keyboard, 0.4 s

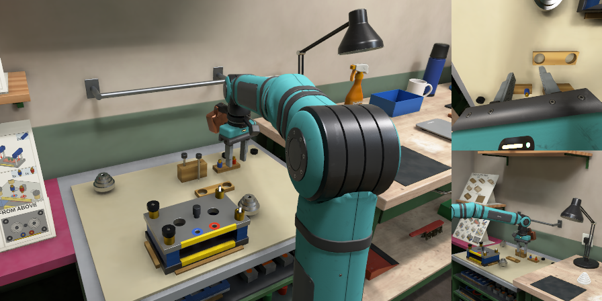R 51 502 924, 0 100 -1, -74 -1 -68, 50. Camera 601, 2 45 89, 100 -4 0

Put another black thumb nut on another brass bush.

> d33 f15 w87 q6
